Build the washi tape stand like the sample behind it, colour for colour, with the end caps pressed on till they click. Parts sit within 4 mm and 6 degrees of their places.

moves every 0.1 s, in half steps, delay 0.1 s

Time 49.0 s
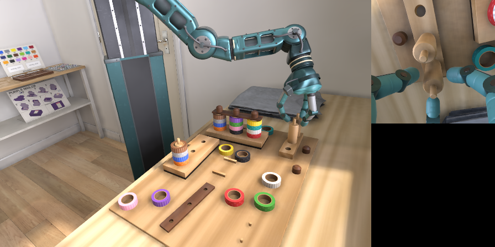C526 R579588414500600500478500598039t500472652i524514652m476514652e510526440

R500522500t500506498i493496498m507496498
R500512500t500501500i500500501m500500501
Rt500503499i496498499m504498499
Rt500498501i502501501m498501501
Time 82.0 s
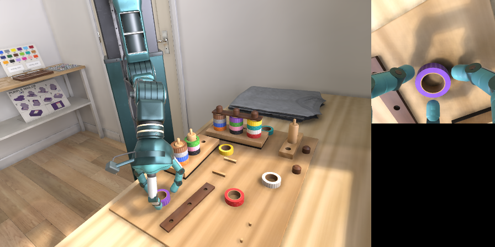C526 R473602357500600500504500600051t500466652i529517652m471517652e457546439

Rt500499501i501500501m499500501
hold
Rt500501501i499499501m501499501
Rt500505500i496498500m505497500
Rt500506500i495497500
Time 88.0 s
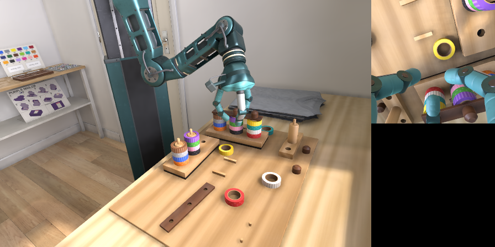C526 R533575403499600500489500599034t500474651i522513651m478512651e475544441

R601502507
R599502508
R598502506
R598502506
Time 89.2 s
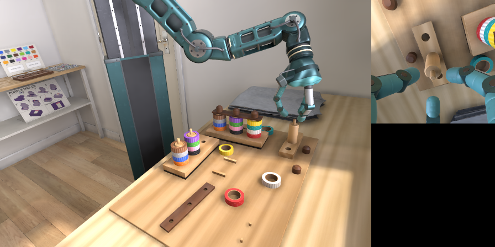C526 R573577405500600500488500599039t500472652i524514652m476514652e507528437

R499556498
R497558499
R500546500t500501500i499500500m501499500
R498534501t500503499i496498499m503498499
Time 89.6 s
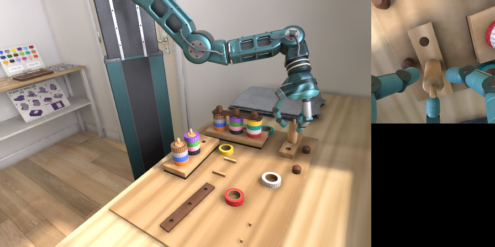C526 R573588405499600500488500599039t500472652i524514652m476514652e506528437

R500524500t500501500i499500500m501500500
R500512500t500503499i497498499m503498499
Rt500499501i501501501m499500501
hold
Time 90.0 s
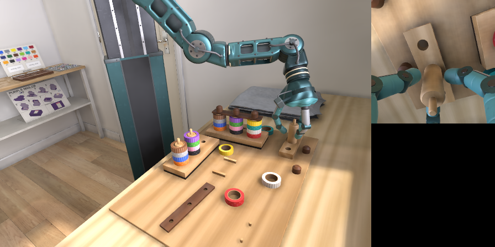C526 R573591405500600500488500599035t500473653i522513652m477513652e507528437

Rt500501501i499500501m500500501
Rt500508500i494496500m506497500
Rt500504500i498499500m503499500
Rt500505498i494497498m506496498
Rt500503500i498499500m502499500
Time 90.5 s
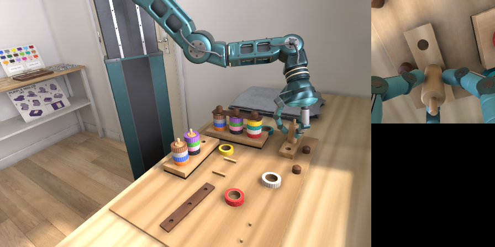C526 R573591405500600500488500599026t500479652i519511652m481511652e506528437

Rt500505500i496498500m504498500
Rt500502499i497498499m503498499
Rt500505497i492495496m508495496
Rt500509495i487492493m513493493
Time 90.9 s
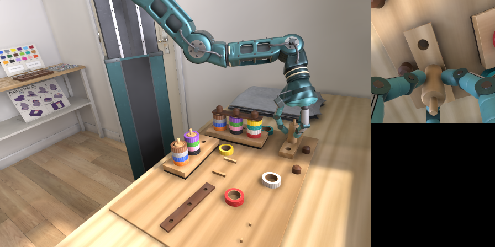C526 R573591405500600500488500599023t500480652i517510652m483510652e506528437

hold
hold
hold
R500480500
R497456499
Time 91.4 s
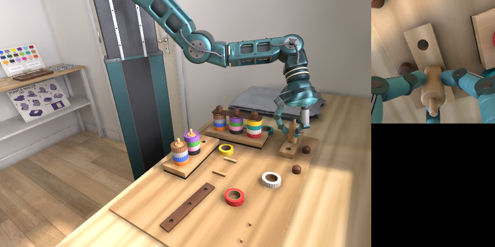C526 R573590405500600500488500599021t500481652i516509652m483510652e506528437

R487442502500498500500
R472436502
R447432504
R425430507500498500500
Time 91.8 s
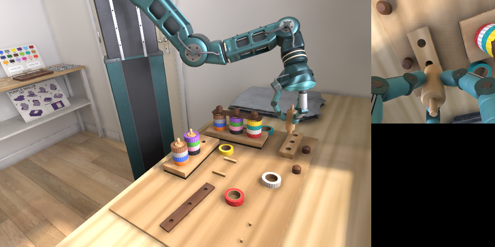C526 R567576406500600500488500599021t500481652i516509652m483510652e501532438

R415432509
R412436509
R410458510501498502500
R409484511
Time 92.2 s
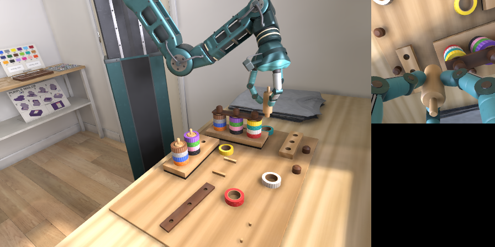C526 R548563408501600500486500599021t500481652i516509652m483510652e489539440

R406516511499498503500
R402538508499498503500
R400548510501498502500
R401548511500498500500
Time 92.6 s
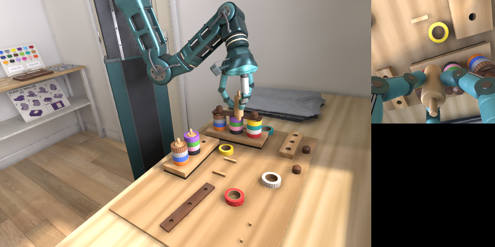C526 R526569410500600500485500599021t500481652i516509652m483510652e469545444

R403548510500498500500
R407546509501498502500
R425538507499498503500
R447528507
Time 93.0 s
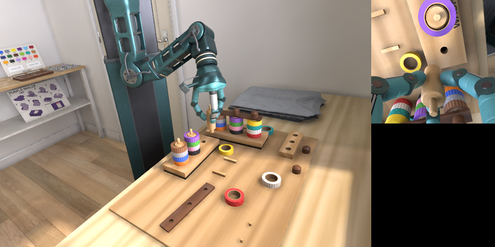C526 R507579412500600500483500599021t500481652i516509652m483510652e447546451

R473516504
R491506501500500500500
hold
hold
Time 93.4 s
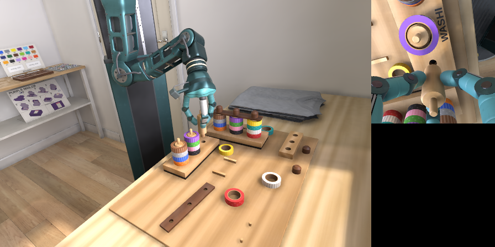C526 R503581413500600500483500599021t500481652i516509652m483510652e442546453

R502510499501500502500
R502518499
R500518500503500501500
R500514500
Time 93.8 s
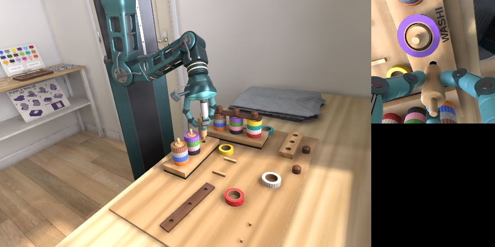C526 R503584413499600501483499599021t500481652i516509652m483510652e442546453

R500508500500500500500
hold
hold
hold
R500500500
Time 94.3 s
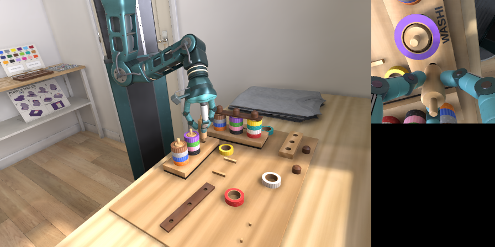C526 R503585413499600501483499599021t500481652i516509652m483510652e442546453

R500504500
R499508498
R499508498
R500508500
R500510500
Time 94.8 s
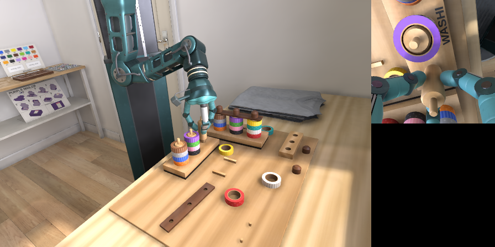C526 R503587413499600501483499599021t500481652i516509652m483510652e441546453

R500512500
R500510500
R500510500
R500510500
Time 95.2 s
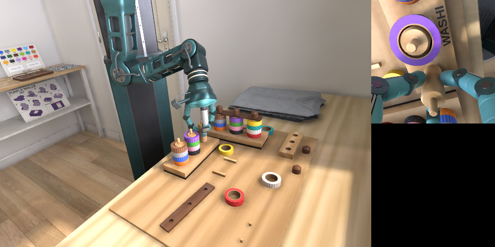C526 R503589413499600501483499599021t500481652i516509652m483510652e441546454

R500508500t500504498i494496497m506496497
Rt500499500i499500500m501500500
Ri501500500m499500500
Rt500499500i501501500m499501500
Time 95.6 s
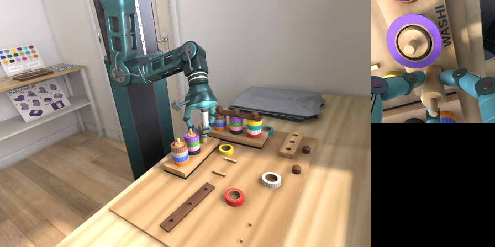C526 R503590413499600501483499599025t500479652i518510652m481511652e441546454

Rt500498500i502501500m498501500
Rt500497500i502501500m498501500
Rt500494500i505503500m495503500
Ri505503500
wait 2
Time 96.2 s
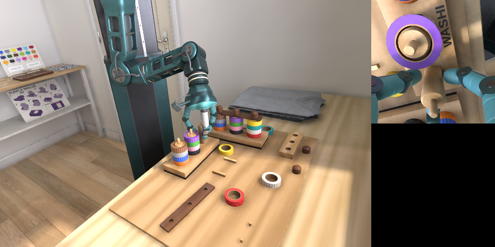C526 R503590413499600501483499599036t500473652i523513652m477513652e441546454

hold
hold
R500476500499500498500t500493500i506503500m495503500
R500450500t500491500i508504500m493504500
R500432500499500498500
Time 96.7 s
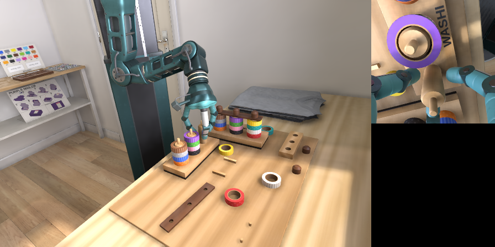C526 R503587413500600501483499599044t500469652i526515652m474515652e441546453

R501426494
R506442474
R514464449
R520484426
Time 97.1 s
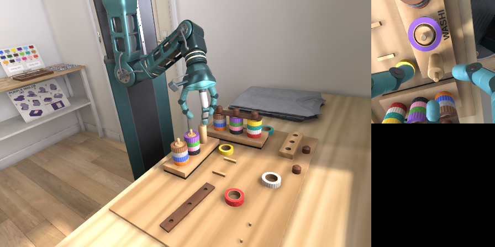C526 R504573409501600500483500599055t500464652i531518652m469518652e450547451

R523498409
R524518407498500501500
R523536409
R523546412
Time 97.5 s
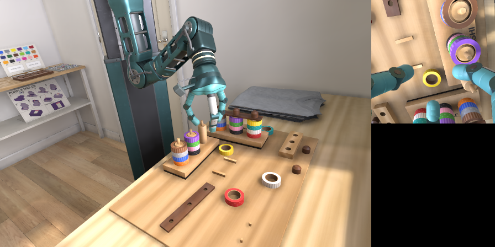C526 R509575390500600501483499599055t500464652i531518652m469518652e461546443

R521548413
R522548415
R524550414
R523550417
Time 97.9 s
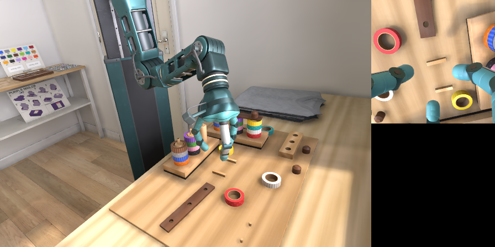C526 R514585371500600501483499599055t500464652i531518652m469518652e468544433

R521546421
R518538437
R514530457
R507518478
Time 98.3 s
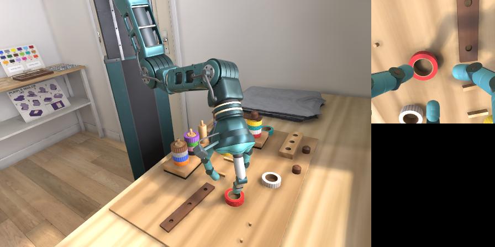C526 R518594355500600501483499599055t500464652i531518652m469518652e474541423

hold
hold
hold
R501518502
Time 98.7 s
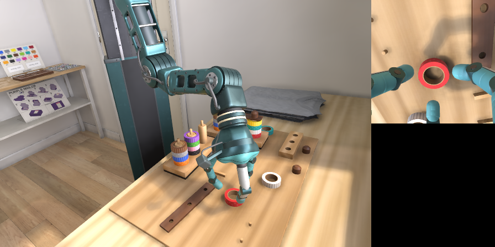C526 R518595353500600500483500599055t500464652i531518652m469518652e474540423

R500532500t500501500i499499500m501500500
R500532500t500502500i496498499m503498499
R500522500t500501500i499499500m501500500
Rt500502500i497498500m503498500
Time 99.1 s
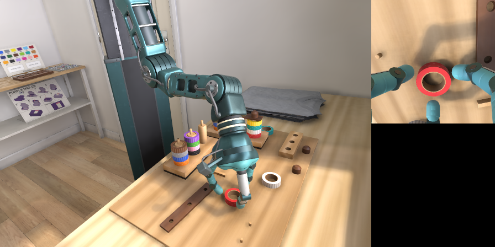C526 R518601353500600500483500599052t500465652i530517652m471517652e474540423

R500504500t500500501i501500501m499501501
hold
R500500500t500504500i496498500m503498500
Rt500505500
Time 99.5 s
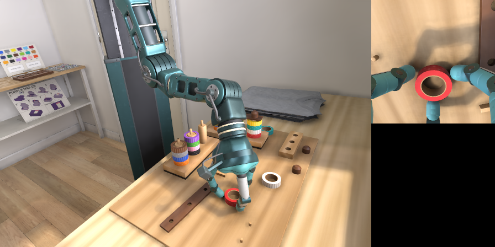C526 R518602353500600500483500598051t500466653i529517653m470517652e474540423

Rt500505500i495497500m504498500
Rt500505500i496498500m504498500
Rt500502499i498499499m502499499
Rt500504498i494496497m506496498
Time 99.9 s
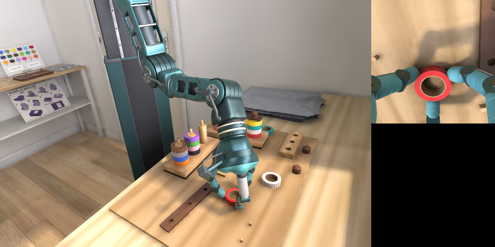C526 R518602353500600500483500599042t500471653i525515653m474515653e474540423

Rt500508497i489494496m510494496
Ri489494496m511494496
hold
hold
R496480512
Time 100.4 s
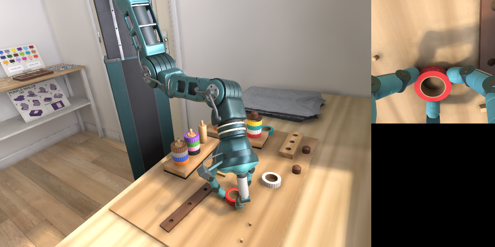C526 R518602353500600500483500599040t500472652i524514652m475514652e474540423

R491462530
R484456559
R480456581
R475456592
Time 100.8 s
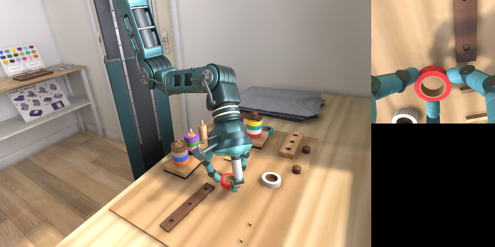C526 R515593365500600499483501599040t500472652i524514652m475514652e469544432

R475456594
R477456595
R477456595
R477456595
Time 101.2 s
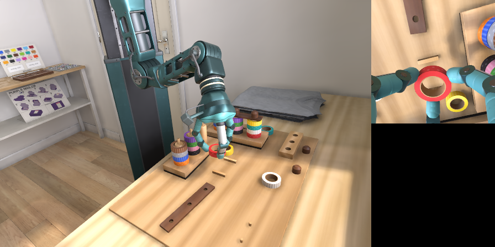C526 R510583385500600499483501598040t500472652i524514652m475514652e459547444

R476458593
R476460593
R477464591
R480484574
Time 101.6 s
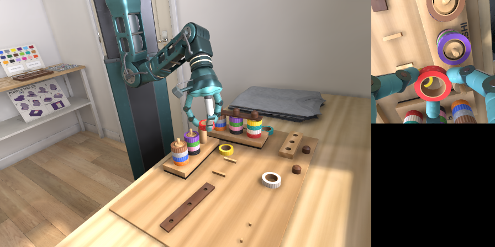C526 R505574406500600499483501599040t500472652i524514652m475514652e450547451

R485502553
R495506528
hold
R501502502
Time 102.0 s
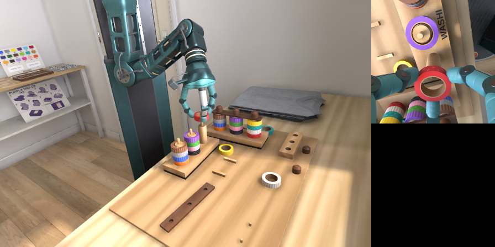C526 R503575413500600499483501599040t500472652i524514652m475514652e445546452

hold
R500504500
R500516500
R500532500
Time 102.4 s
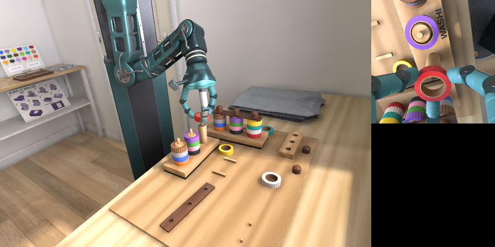C526 R503576413500600500483500599040t500472652i524514652m475514652e444546452

R500548500
R500560500
R500566500
R500564500
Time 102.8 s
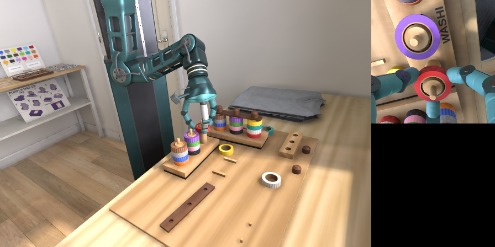C526 R503589413500600500483500599040t500472652i524514652m475514652e440546454

R500548500
R500530500t500506498i493496497m507495497
R500514500t500502499i497499499m503498499
Rt500499500i501500500m499500500
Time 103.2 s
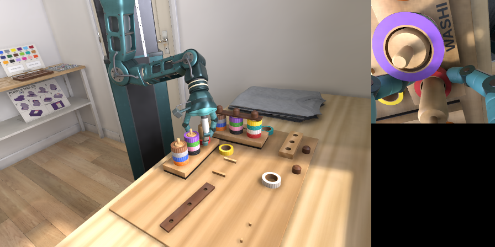C526 R504596413500600500483500599040t500471652i525514652m475514652e439545454

Rt500499500m499501500
Rt500498500i501501500m498501500
Rt500498500i502501500m498501500
Rt500496500i504502500m497502500
Ri504502500
Rt500497500m498501500
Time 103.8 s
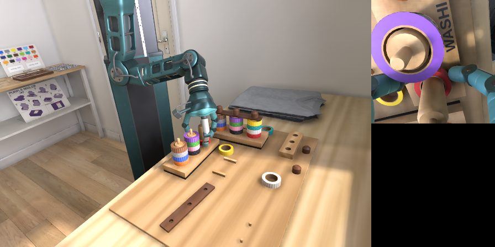C526 R503596413500600500483500599049t500467652i528516652m471517652e439545454

hold
hold
hold
R500472500t500499500i501501500m498501500
R501444497
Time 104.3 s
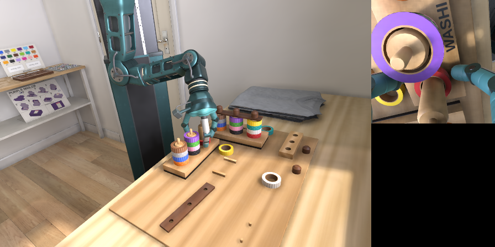C526 R503596413500600500483500599053t500465652i530517652m470517652e439545454

R509420489
R519414478
R535438462
R546472447
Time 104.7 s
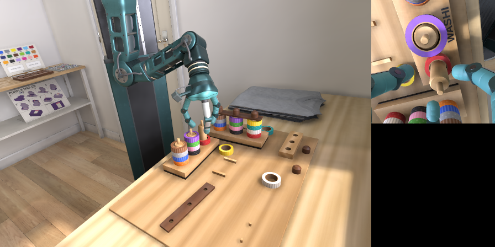C526 R506579409501600500483501599055t500464652i531518652m468518652e449547451

R557506435
R566528426
R568538422
R568540422
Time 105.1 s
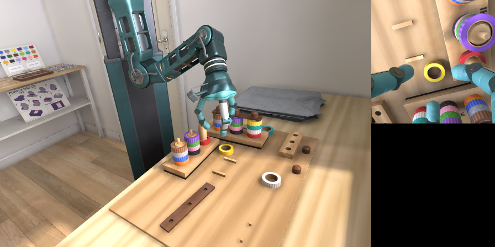C526 R519581395500600500483500599055t500464652i531518652m468518652e465546442

R569540424
R568538425
R567538424
R564538427
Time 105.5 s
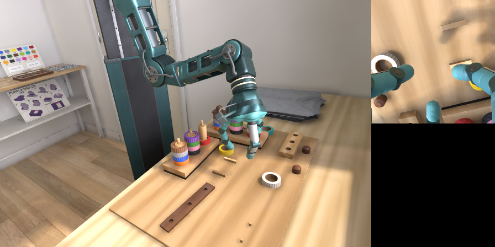C526 R534589378499600501483499599055t500464652i531518652m468518652e479541431

R555532441
R539522457
R520512479
hold
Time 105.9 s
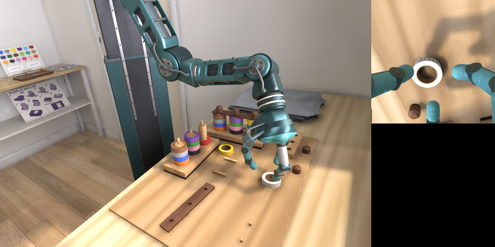C526 R544595366499600500483500599055t500464652i531518652m468518652e488536423

hold
hold
R500518500
R502532499t500501500i499500500m501499500
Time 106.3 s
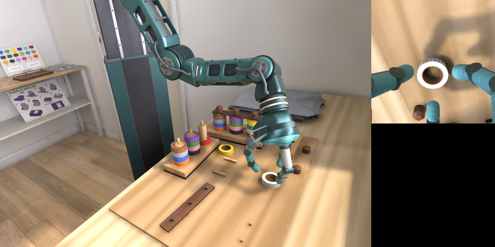C526 R544596366500600500483500599055t500464652i531518652m468518652e488536423

R500532500t500503499i496498499m504498499
R500522500t500501500i499500500m501499500
R500512500t500502499i497498499m503498499
Rt500499501i501501501m499500501
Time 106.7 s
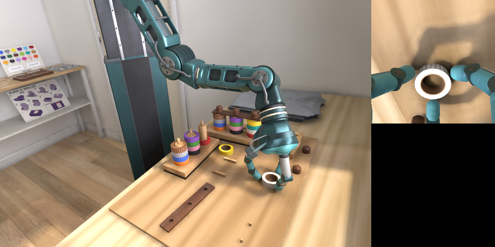C526 R544602366500600500483500599051t500466652i529517652m470517652e489535423

hold
Rt500501501i499499501m501499501
Rt500505500i496497500m504497500
Rt500506500i495497500m505497500
Rt500505500i495497500m505497500
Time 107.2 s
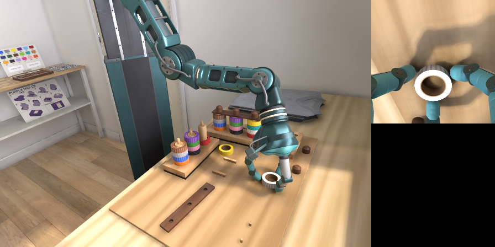C526 R544602366500600500483500599046t500468653i527516653m473516653e489535423

Rt500502499i497498499m503498499
Rt500505498i493496497m506496497
Rt500508497i489494496m510494496
Rt500509497i489494495m511494496
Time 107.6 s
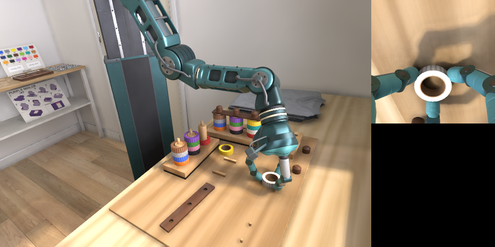C526 R544602366500600500483500599040t500471652i525514652m475514652e489535423

hold
hold
R490480510i490494496
R477462523m510494496
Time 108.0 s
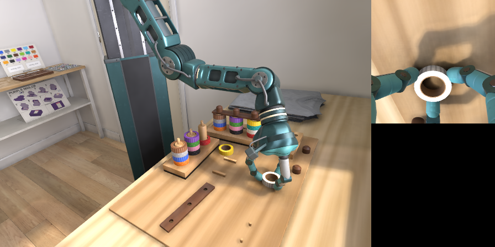C526 R544600367500600500483500599039t500471652i524514652m476514652e488536424

R459456547500498500500
R444456564
R436456573501498502500
R434456574501498502500
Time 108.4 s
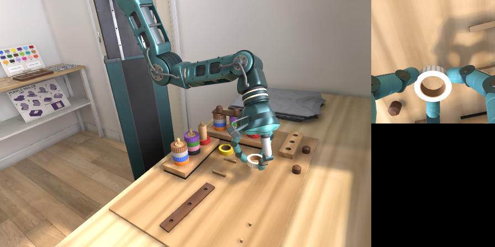C526 R533591379500600499482501598039t500471652i524514652m476514652e475543434

R434458574501496502500
R434458574
R435456575503498501500
R435456575
